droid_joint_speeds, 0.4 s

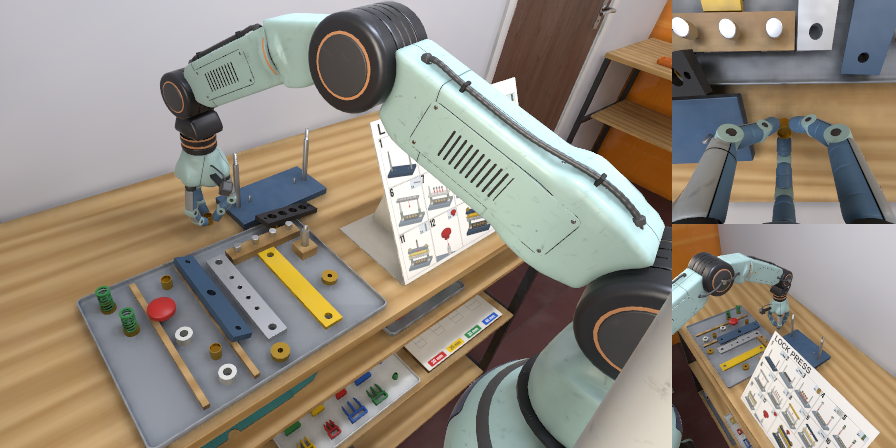R joints -14 59 57 -1 60 -46, 634 163 43, -1 0 -100, 49 87 -1, 14, tips 0 -14 146, 13 7 146, -13 8 146. Torso joints 309. Base. Camera -29 428 612, 57 -52 -64, -61 -79 9

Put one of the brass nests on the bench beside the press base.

[0.00, 0.03, -0.01, 0.00, -0.02, 0.00, 1.00, 0.000, 0.000, 0.000, 0.000, 0.000, 0.000, 0.000, 0.000, 0.000, 0.000, 0.000, 0.000, 0.000]
